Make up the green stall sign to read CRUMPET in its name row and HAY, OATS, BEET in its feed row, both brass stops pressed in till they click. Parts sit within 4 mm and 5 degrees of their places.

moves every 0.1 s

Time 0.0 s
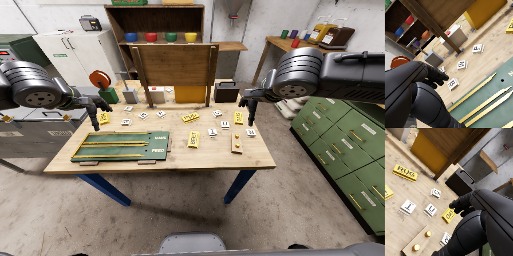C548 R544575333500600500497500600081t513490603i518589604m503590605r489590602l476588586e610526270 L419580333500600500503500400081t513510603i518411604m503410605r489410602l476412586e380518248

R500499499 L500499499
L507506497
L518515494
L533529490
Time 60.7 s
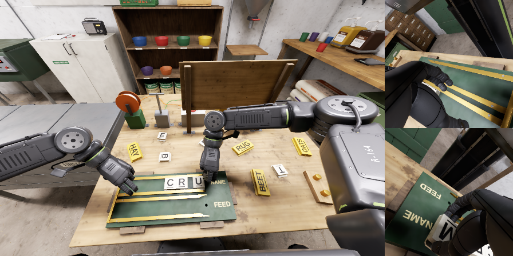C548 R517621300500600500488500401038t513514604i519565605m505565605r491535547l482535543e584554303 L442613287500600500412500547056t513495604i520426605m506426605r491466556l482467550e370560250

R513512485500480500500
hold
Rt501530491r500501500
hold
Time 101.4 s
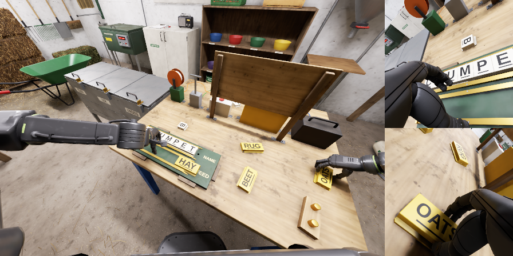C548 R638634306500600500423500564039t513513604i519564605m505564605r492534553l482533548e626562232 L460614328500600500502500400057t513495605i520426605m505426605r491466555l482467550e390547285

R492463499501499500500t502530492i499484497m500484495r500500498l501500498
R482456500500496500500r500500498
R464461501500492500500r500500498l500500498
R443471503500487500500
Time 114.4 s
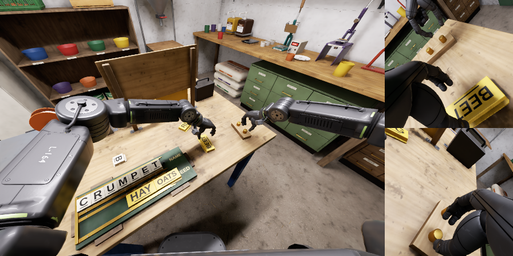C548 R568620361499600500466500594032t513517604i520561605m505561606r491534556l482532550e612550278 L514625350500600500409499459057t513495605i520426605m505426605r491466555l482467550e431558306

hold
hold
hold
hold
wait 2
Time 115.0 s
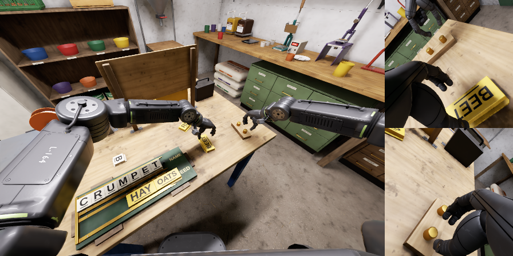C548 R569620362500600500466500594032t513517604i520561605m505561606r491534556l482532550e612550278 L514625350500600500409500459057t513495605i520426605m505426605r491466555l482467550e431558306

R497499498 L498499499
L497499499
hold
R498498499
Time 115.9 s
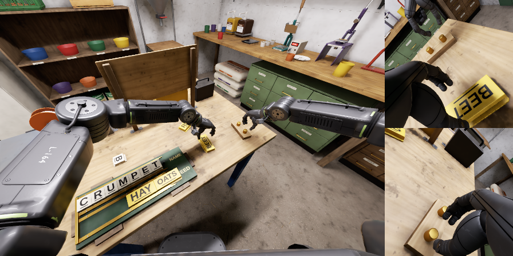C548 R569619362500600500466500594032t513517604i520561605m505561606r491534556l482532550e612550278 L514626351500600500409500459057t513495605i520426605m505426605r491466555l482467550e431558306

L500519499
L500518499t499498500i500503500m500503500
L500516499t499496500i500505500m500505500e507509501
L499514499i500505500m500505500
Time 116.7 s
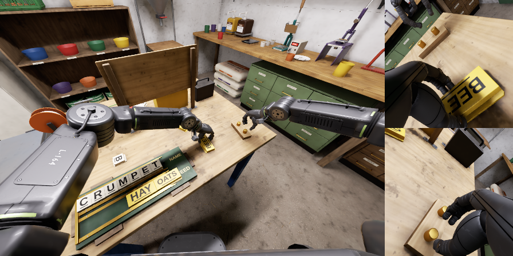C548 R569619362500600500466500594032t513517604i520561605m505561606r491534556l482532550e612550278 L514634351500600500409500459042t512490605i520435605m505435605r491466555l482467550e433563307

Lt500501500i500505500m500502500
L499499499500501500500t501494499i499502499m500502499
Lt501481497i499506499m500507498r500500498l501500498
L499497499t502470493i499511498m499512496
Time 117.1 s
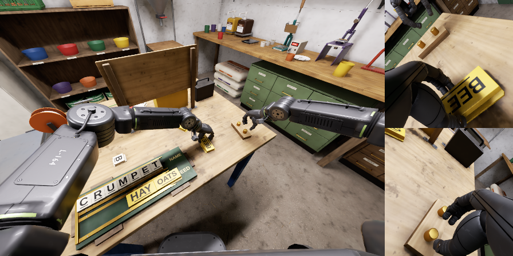C548 R569619362500600500466500594032t513517604i520561605m505561606r491534556l482532550e612550278 L514634351500600500408500460039t513488604i520436605m505436605r491466554l482467549e433563306

L499486499t502470492i499514497m499514495r500500497
L499472498t502470492i498517496m499516495l501500498
L497462494500505500500r500500498
L495459489500512500500m500516495r500500498l500500498
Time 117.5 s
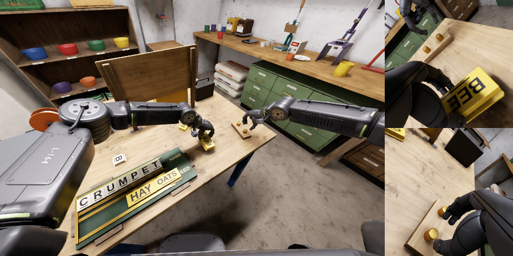C548 R569619362500600500466500594032t513517604i520561605m505561606r491534556l482532550e612550278 L514626350500600500407500462038t512488604i519437605m505437605r492466552l483467546e431560306

L492469480500523500500t503469491r500500498l500500498
L489481473500533500500e486508497
L487492467500540500500r500500498l500499498e487516496
L486497465500544500500e492517497
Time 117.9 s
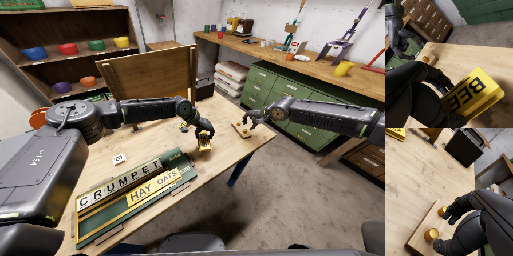C548 R569619362500600500466500594032t513517604i520561605m505561606r491534556l482532550e612550278 L511619342499600501400499496038t513488604i519437605m505437605r492467550l482466544e426560305

L485499464499546500500e497517498
L485500463499546500500t502469491r500499499l500499499e499514498
L485500463499546500500e504512500
L485500463499546499500e505510500
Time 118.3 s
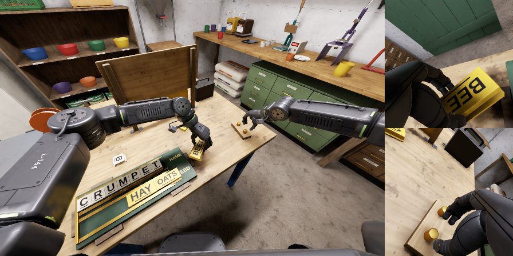C548 R569620362500600500466500594032t513517604i520561605m505561606r491534556l482532550e612550278 L506620331499600501411499545038t512488604i519437605m505437605r492466548l482465543e424565305

L485503462499545500500e508502502
L485507462499543500500r500499499e509494503
L486513466499535500500e509488504
L488517473499526500500e508491503
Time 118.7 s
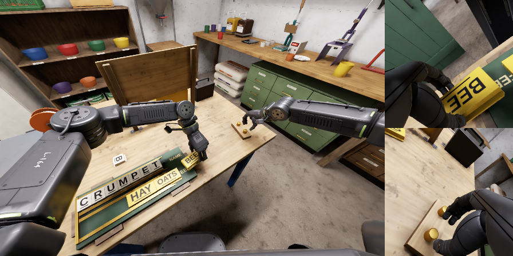C548 R569620362500600500466500594032t513517604i520561605m505561606r491534556l482532550e612550278 L502622320500600501440500580038t512488604i519437605m505437605r492465548l482465543e426564305

L492514482499515500500e505494502
hold
hold
hold
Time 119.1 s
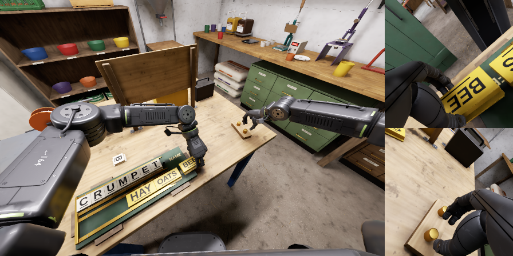C548 R569619362500600500466500594032t513517604i520561605m505561606r491534556l482532550e612550278 L500625316500600500447500585038t512488604i519437605m505437605r492465548l482465543e427562305

hold
L498505497
L496510495500500501500
L492513492
L488512490
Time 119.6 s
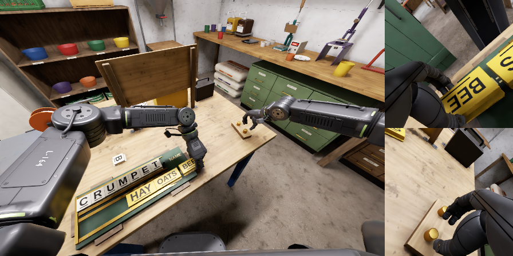C548 R569619362500600500466500594032t513517604i520561605m505561606r491534556l482532550e612550278 L499627315499600500447500585038t512488604i519437605m505437605r492465548l482465543e426563305

L480508486
L473503482
L467500479
L464500478e465494487
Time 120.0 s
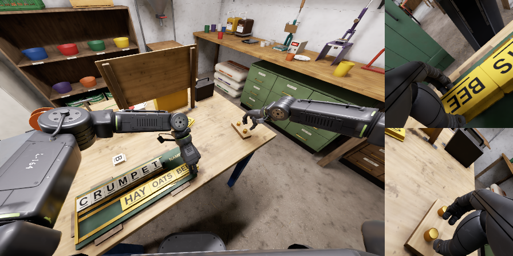C548 R569619362500600500466500594032t513517604i520561605m505561606r491534556l482532550e612550278 L492629311499600500447500585038t512488604i519437605m505437605r492465548l482465543e418563303

L464500478
L465500478
L467500478
L471501481t501476495i500512498m500512497r500499499
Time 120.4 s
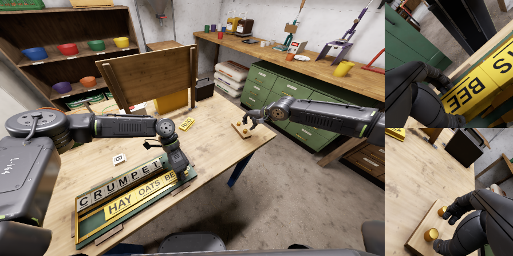C548 R569619362500600500466500594032t513517604i520561605m505561606r491534556l482532550e612550278 L481629304500600500447500585038t512488604i519437605m505437605r492465548l482465543e407562298

L479501486t500492499i500504499m500504499r500499500
L488500492t500501500i500499500m500499500r500501500
Li499498500m500499500r500501500
Lt501501500i499498500m500498500
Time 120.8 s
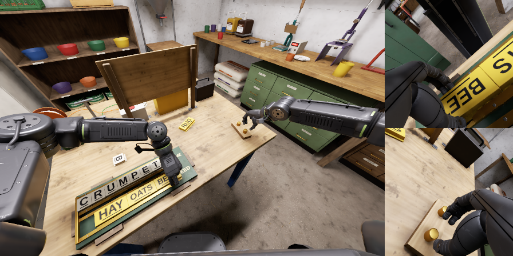C548 R569619362500600500466500594032t513517604i520561605m505561606r491534556l482532550e612550278 L476629301499600500447500585042t511490604i520436605m505436605r492465547l482465543e402562295

Lt501501500i500498500m500498500
L499500499t501505500i500495500m500494500r500500501l500500501
Lt501506500i500492500m500492500r500501503l501502502
Lt501504500l500501504
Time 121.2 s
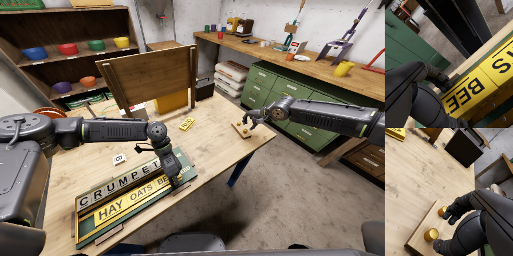C548 R569619362500600500466500594032t513517604i520561605m505561606r491534556l482532550e612550278 L476629301499600500447500585054t512495605i519429605m505428605r492466549l482467544e402562295

Li501496500r500501505l500501503
hold
L500500499t500499500r500500503l500500501
Ll500500501
Lr500500502l500500501
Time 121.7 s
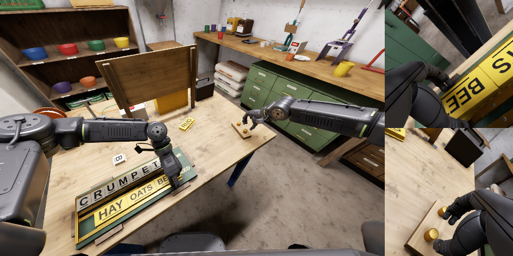C548 R569619362500600500466500594032t513517604i520561605m505561606r491534556l482532550e612550278 L476629301499600500447500585056t513495604i520426605m505427605r492466554l482467547e402562295

Ll501500503
hold
hold
L509499505500500499500
L519499511e518500511
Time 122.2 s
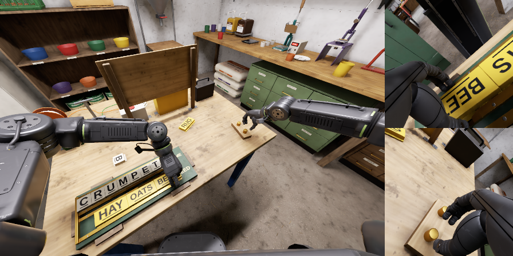C548 R569619362500600500466500594032t513517604i520561605m505561606r491534556l482532550e612550278 L476630301499600500447500585056t513495604i520426605m505426605r492466555l482467550e403562295

L529500518
L533500519
L532500513
L526499502
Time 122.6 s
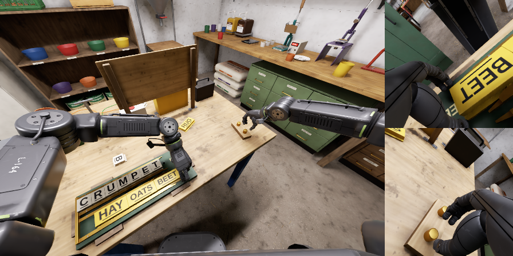C548 R569620362500600500466500594032t513517604i520561605m505561606r491534556l482532550e612550278 L486630307500600499447500585056t513495604i520426605m505426605r492466555l483467550e412563300

L517499490
L507499482
L496499481e492496497
L488499483
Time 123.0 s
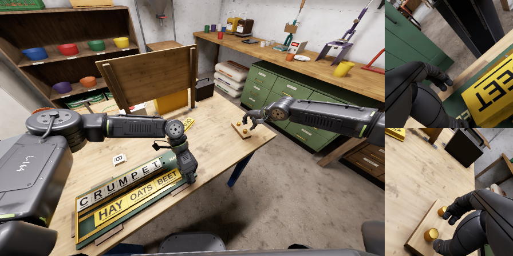C548 R569619362500600500466500594032t513517604i520561605m505561606r491534556l482532550e612550278 L490630303500600500447500585056t513495604i520426605m505426605r492466555l483467550e414563301

L483499486
L481500486
L479500487
L479500486
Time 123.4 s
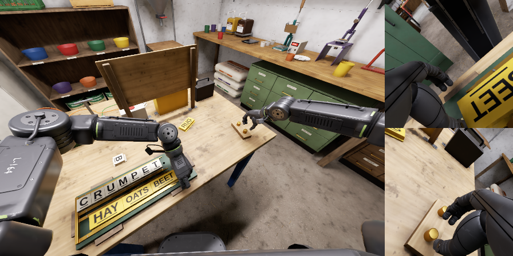C548 R569619362500600500466500594032t513517604i520561605m505561606r491534556l482532550e612550278 L485630299500600500447500585056t512495604i520426605m505426605r492466555l483467550e409562299

L480500487
L482500488
L488500492t501500500
L493499495
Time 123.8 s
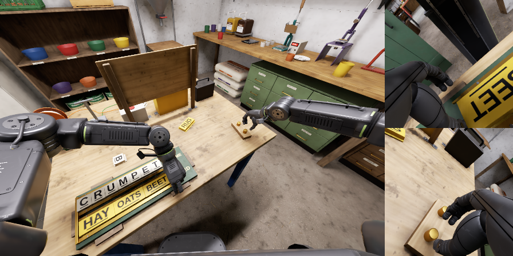C548 R569619362500600500466500594032t513517604i520561605m505561606r491534556l482532550e612550278 L479630295500600500447500585056t512495604i520426605m505426605r492466555l483467550e403562296

hold
hold
hold
R499508500 L502498501t501500500
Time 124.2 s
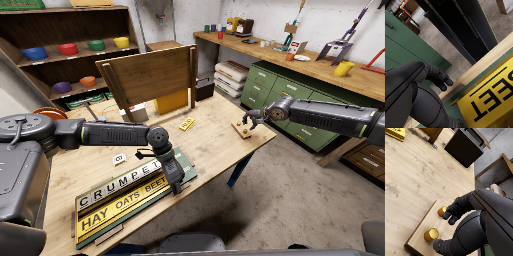C548 R569619362500600500466500594032t513517604i520561605m505561606r491534556l482532550e612550278 L479630295500600500447500585056t512495604i520426605m505426605r492466555l483467550e403562295

R498515501 L504494502
R498520501 L503483502500499499500e500488501
R498518500t500503500i500498500m500496499 L498471502500497499500t500503500i500497500m500497500
R499517499t500505500i500496500m500494499 L484466503500490500500t500508500i500492500m500492500
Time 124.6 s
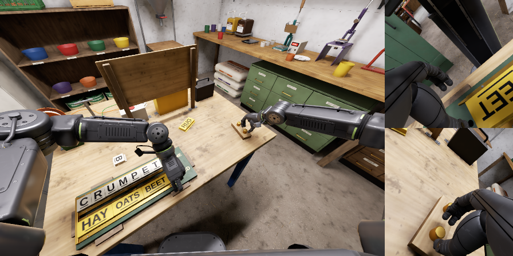C548 R568625363500600500466500594031t513518604i520561605m505560605r491534556l482532550e611552280 L479625296501600500446500584057t513496604i520426605m505426605r492466555l483467550e403559295

R499514498i500496500 L467468505500482500500t500513499i500487500m500487500
R499510498t500504500i500496500m500495500 L449472508500472500500t500512499i500488499m500487500
Rt500503500i500496500m500496500 L436475510500464500500t500508499
Rt500504500i500496500m500496500 L429476512500460500500e441491427
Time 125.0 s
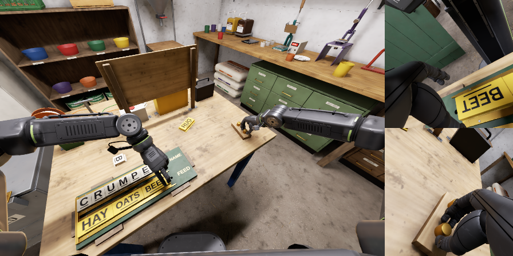C548 R569629362500600500466500594018t513523604i520555605m505553605r491534556l482532550e610554281 L463615299501600500422500563081t513510603i520411604m506411605r492466555l483467550e388555282

R499499499i500496500m500496500 L426477512499458500500e450494424
Rt500501500i500496500m500500501 L426477512499458500500
Rt500499500i500496500m500501500 L426478512499457500500
Ri500495500 L426479512500458501500
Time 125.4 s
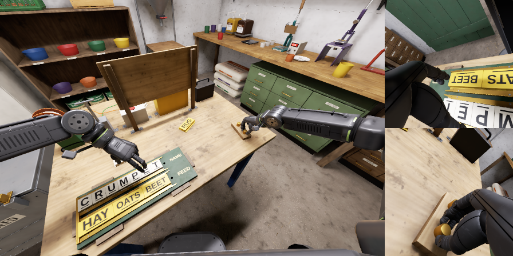C548 R569630363500600500466500594016t513523605i520551605m505553606r491534556l482532550e610555281 L440608304501600500402501520081t513511603i520411604m506410605r492466555l483467550e372554257

Rt500504499i500499500m500497499 L429479512500460501500
Rt500509498i499498499m500495499r500500498l500501499 L440482510500466501500
R500498499t500507499l500500498 L454486508500474501500
R501490499t501507498i499497498r500500497 L472492505499484501500
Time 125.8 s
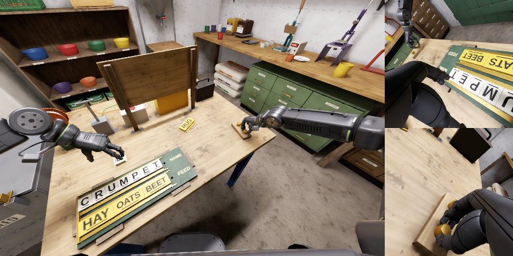C548 R569630363500600500466500594014t513525604i520551605m505552606r491534554l482533548e610555282 L421603307501600500401501484081t513511603i520411604m506410605r492466555l483467550e368556239

R500481499t501508498i499496498m500495498l501500498
R498471498t501509498r500500498l501501498 L495498500500497500500
R494467496r500500498 L499499499
R480472490t500510497i500495499m499495497r500500498l500500498
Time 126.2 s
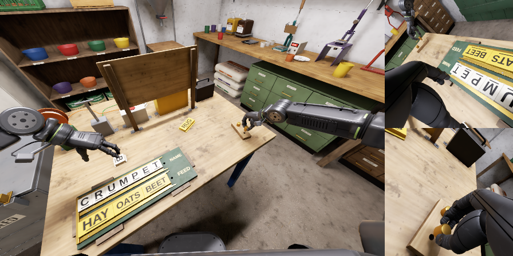C548 R567621362500600500466500594013t513525604i519551605m506551605r492534552l482533546e611552280 L419602308501600500402501479081t513511603i520411604m506410605r492466555l483467550e368557237

R462481483t500512497m499494497r500500498l500500498e494489506
R443491475t501513496i499494498m500493497r500500498
R430496469499501500500r500501498l500501498
R422499465m500493497r500501498
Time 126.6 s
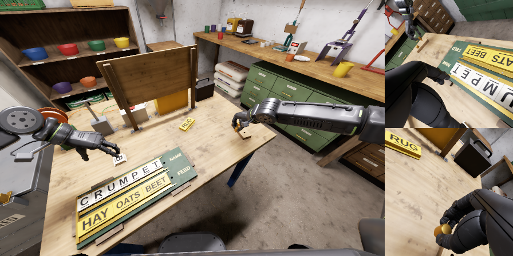C548 R550617355500600500466500594013t513526604i520550605m506551605r492534549l482534544e609549282 L419602308501600500402501479081t513511603i520411604m506410605r492466555l483467550e368556237

R419499464e472499530
R417499463e464500535
R417499463e455499538
R417500463r500501499l500501499e448501539
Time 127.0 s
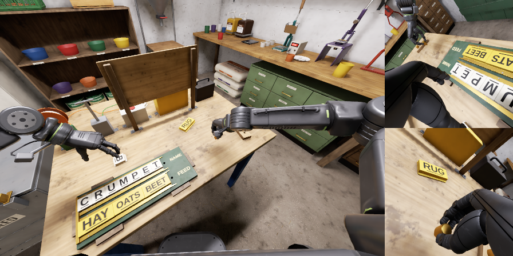C548 R523617343501600500467501594012t513526604i520550605m505551605r492534548l482534543e599548293 L419602308501600500402501479081t513511603i520411604m506410605r492466555l483467550e368556237

R418500463e442503538
R418499463e434504536
R418499463500501501500e430505532
R418499462e421501527
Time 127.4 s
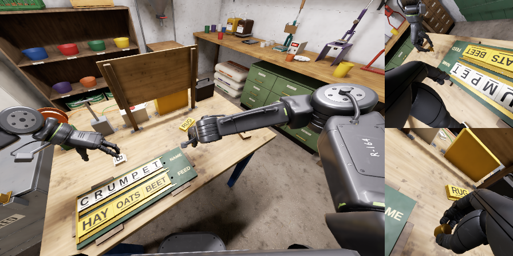C548 R496617332500600500467501595012t513526604i520550605m505551605r492535547l482535542e579549305 L419601308501600500402501479081t513511603i520411604m506410605r492466555l483467550e368556237

R420500463e417495520
R426500466e418494512
R435503470
R454511477t500512496i499496499r500501500
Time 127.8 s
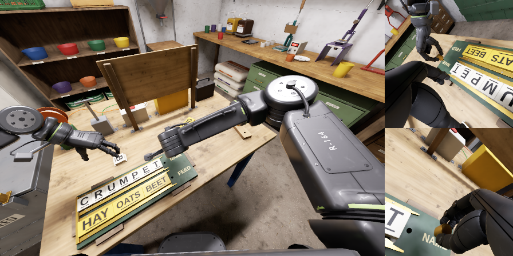C548 R472618322500600499468501595012t513526604i520550605m505551605r492535547l482535542e554548310 L419601308501600500402501479081t513511603i520411604m506410605r492466555l483467550e369556237

R471518485
R487517492
Rt500510497
Rt500508498i500497499m500494498
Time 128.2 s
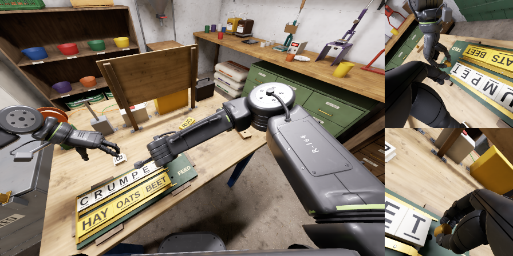C548 R467623319500600499468501595013t513526604i520550605m505551605r492536547l482535542e545552310 L419601308501600500402501479081t513511603i520411604m506410605r492466555l483467550e368556237

hold
hold
hold
hold
R502499500 L502499499
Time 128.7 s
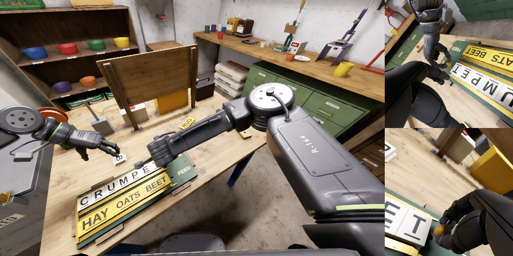C548 R467623319500600499468501595013t513525604i520550605m506551605r492536547l482535542e545552310 L419601308501600500402501479081t513511603i520411604m506410605r492466555l483467550e368556237

R503500501
L503499499
R503500500
R502499499
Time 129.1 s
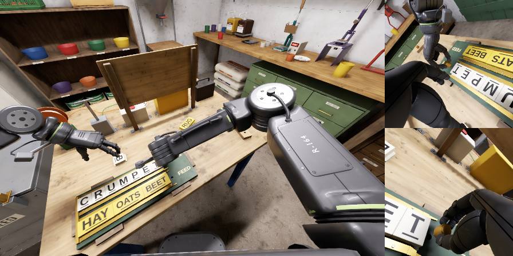C548 R467623320500600499468500595013t513525604i520550605m506551605r492536547l482535542e546552310 L420601308501600500402501479081t513511603i520411604m506410605r492466555l483467550e368556237

L501499499
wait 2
R500500498501500500500
R500502497
R499504496
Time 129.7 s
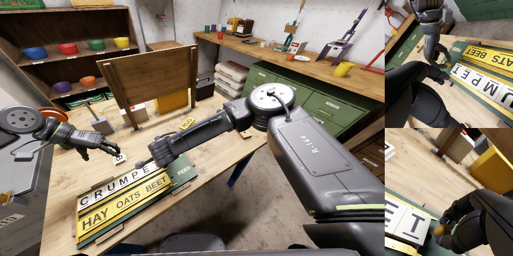C548 R467623319500600500468500595013t513525604i520550605m506551605r492536547l482535542e545552310 L420601308501600500402501479081t513511603i520411604m506410605r492466555l483467550e368556237

R499505496
R500506498
R501507499
R501507499
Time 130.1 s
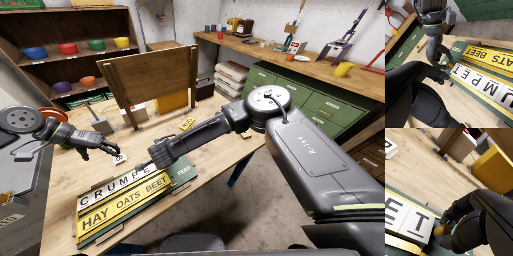C548 R467625319500600500468500595013t513525604i520550605m506551605r492536547l482535542e545554310 L420601308501600500402501479081t513511603i520411604m506410605r492466555l483467550e368556237

R501506499
R501506499
R501505499
R501504499t501506499i500499500m499495498
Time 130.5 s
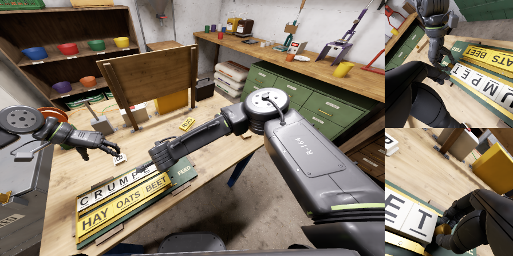C548 R467627319500600500468500595013t513525604i520550605m506551605r492536547l482535542e544555311 L420601308501600500402501479081t513511603i520411604m506410605r492466555l483467550e368556237

R501503499t500502500m500499500e498500500
R501502499t500499500i500501500m500501500e498500500
Rt500499500i500501500m500502500e498499500
Rt500498500i500502500m500502500
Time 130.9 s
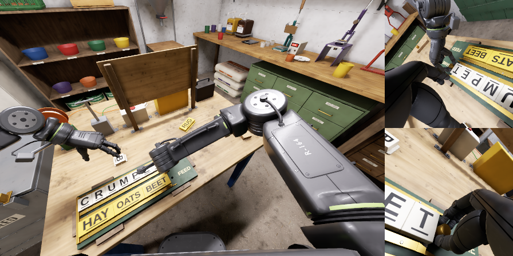C548 R467629319500600500468500595016t513523605i521551605m505553606r492536547l482535542e544556311 L420602308501600500402501479081t513511603i520411604m506410605r492466555l483467550e368556237

Rt500498500i500503500m500503500
Rt500494500i500507500m500507500r500500501l500500501
Ri500508500m500508500l500499503
Ri500507500r500498505l501498505
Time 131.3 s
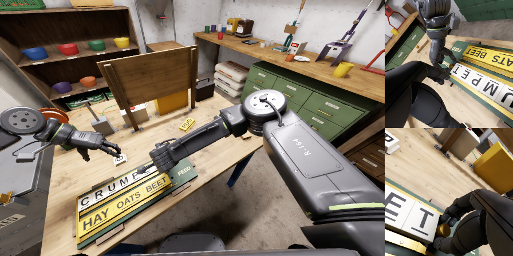C548 R467629319500600500468500595028t513518605i521558605m505559606r492536548l482535544e544556310 L420602308501600500402501479081t513511603i520411604m506410605r492466555l483467550e368556237

Rr500499503l500499503
Rr500498504l501498503
R501494500i499500500r500498503l501499502
R500486501r500499503l501499502
